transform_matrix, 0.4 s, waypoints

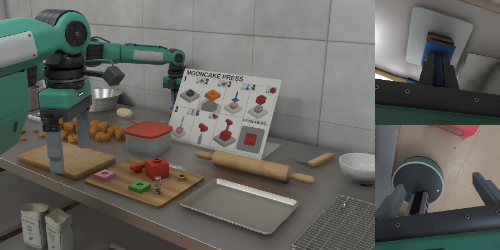R 460 -300 302, 0 0 -100, 0 -100 0, 110. L 464 852 90, 3 -1 -100, 91 -41 3, 11. Base. Camera 755 -973 575, -13 95 -30, 99 13 0
right matrix: 1.000 0.000 -0.002 0.460 0.000 -1.000 0.000 -0.300 -0.002 0.000 -1.000 0.302; gripper: 0.110
left matrix: 0.413 0.910 0.026 0.464 0.911 -0.413 -0.005 0.852 0.006 0.026 -1.000 0.090; gripper: 0.011
base: 0.000 0.000 0.000

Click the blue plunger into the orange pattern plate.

right matrix: 1.000 0.001 -0.002 0.460 0.001 -1.000 0.001 -0.301 -0.002 -0.001 -1.000 0.302
left matrix: 0.414 0.910 0.026 0.464 0.910 -0.414 -0.006 0.852 0.006 0.026 -1.000 0.074; gripper: 0.000
base: 0.000 0.000 -0.001
